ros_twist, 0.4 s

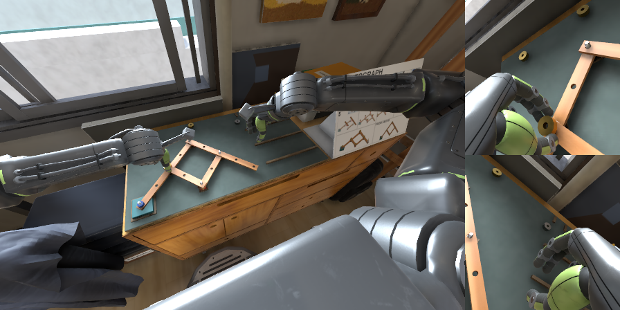R 417 -239 135, 0 0 -100, 100 -1 0, 30, tips 15 24 124, 24 69 126, 6 69 125, -10 41 66, -21 39 59. L 465 70 57, -1 0 -100, -98 -19 1, 21, tips 15 -25 124, 24 -62 126, 7 -62 126, -10 -40 66, -21 -39 59. Base. Head -21 51. Camera 93 -29 495, 58 -23 -78, -36 -93 0

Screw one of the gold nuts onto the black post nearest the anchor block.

right_twist: {linear: {x: 0.000, y: 0.000, z: 0.000}, angular: {x: 0.00, y: 0.00, z: 0.00}}
right_gripper: {position: 0.030}
right_thumb: {thumb_x: 0.000, thumb_y: 0.000, thumb_z: 0.000}
right_index: {index_x: 0.000, index_y: 0.000, index_z: 0.000}
right_middle: {middle_x: 0.000, middle_y: 0.000, middle_z: 0.000}
right_ring: {ring_x: 0.000, ring_y: 0.000, ring_z: 0.000}
right_little: {little_x: 0.000, little_y: 0.000, little_z: 0.000}
left_twist: {linear: {x: 0.001, y: -0.002, z: 0.000}, angular: {x: 0.01, y: 0.00, z: -0.97}}
left_gripper: {position: 0.004}
left_thumb: {thumb_x: 0.003, thumb_y: -0.039, thumb_z: -0.008}
left_index: {index_x: -0.002, index_y: 0.005, index_z: -0.004}
left_middle: {middle_x: -0.003, middle_y: 0.021, middle_z: -0.006}
left_ring: {ring_x: 0.000, ring_y: 0.000, ring_z: -0.008}
left_little: {little_x: 0.002, little_y: 0.000, little_z: -0.008}
cmd_vel: {linear: {x: 0.000, y: 0.000}, angular: {z: 0.000}}
head: {pan: 0.00, tilt: 0.00}
